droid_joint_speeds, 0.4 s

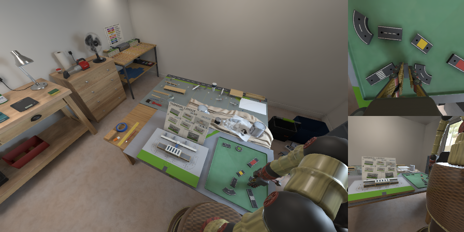R joints 45 25 48 91 0 16 -113, 372 -336 52, 0 0 -100, 93 -37 0, 13. Torso joints 265. Base. Camera 57 194 1049, 67 8 -73, 12 -99 0

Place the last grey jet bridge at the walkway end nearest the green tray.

[-0.30, -0.22, -0.04, 0.17, 0.00, 0.08, 0.76, 0.95, 0.000, 0.000, 0.000, 0.000]
